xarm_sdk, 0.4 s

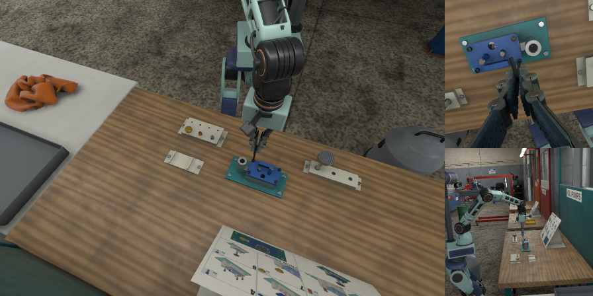R 555 -50 156, 1 1 -100, -30 -95 -1, 4. Base. Camera 888 -139 681, -52 -1 -85, -4 100 1
arm.set_servo_cartesian([555.4, -50.0, 155.8, -179.5, -0.1, -17.3])
arm.set_gripper_position(23)
base.move(0.0, 0.0, 0.0)

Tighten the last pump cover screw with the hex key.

arm.set_servo_cartesian([554.7, -50.3, 153.9, -179.2, -0.7, 11.0])
arm.set_gripper_position(0)
